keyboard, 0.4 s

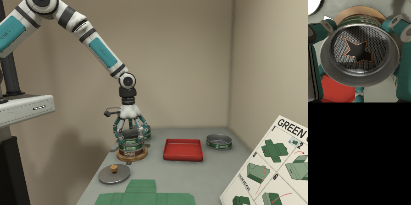R -121 326 799, 0 100 0, 49 0 87, 114, tips 0 -66 147, 62 -21 147, 38 52 147, -38 52 147, -62 -21 147. Base. Camera 1240, -1 21 98, 100 4 0

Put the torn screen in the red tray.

> a1 r28 x15
